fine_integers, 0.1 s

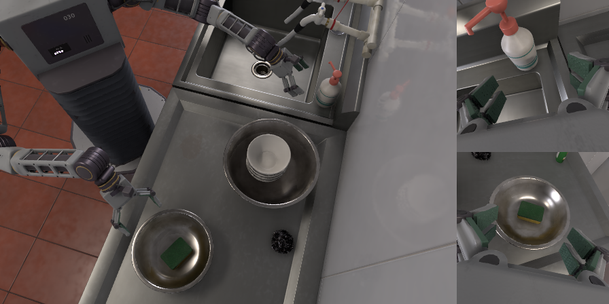R 764 -28 165, 68 21 -71, 29 -96 0, 112. L 551 703 122, 51 53 -67, 73 -68 2, 112. Camera 1101 89 1226, -35 19 -92, 48 88 0
76440,-2775,16534,-27682,-4166,-11506,11167,55100,70279,12151,-24044,-10595,-10735,11200

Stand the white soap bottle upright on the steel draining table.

75611,-2950,16863,-27714,-4202,-11409,11165,55769,72019,11123,-23185,-11816,-9889,11200
